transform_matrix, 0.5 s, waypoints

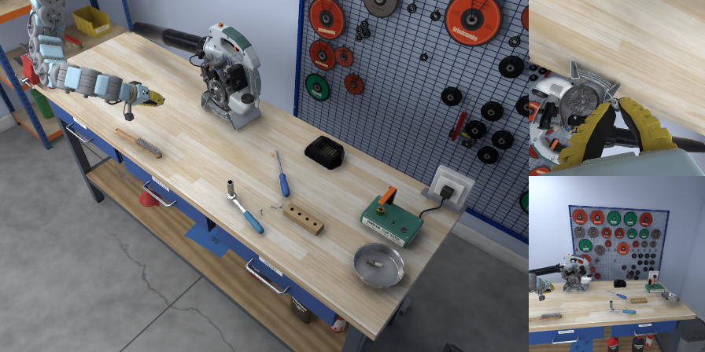R 458 164 160, -6 75 -66, -71 -50 -50, 6. Base. Camera 1727 -374 1150, -53 44 -73, 65 76 -1
matrix: 0.702 -0.710 -0.058 0.458 -0.443 -0.498 0.745 0.164 -0.558 -0.497 -0.664 0.160; gripper: 0.006
base: 0.000 0.000 0.000

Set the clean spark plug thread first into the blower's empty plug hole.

matrix: 0.991 -0.105 -0.088 0.464 0.007 -0.606 0.795 0.224 -0.137 -0.789 -0.600 0.224; gripper: 0.000
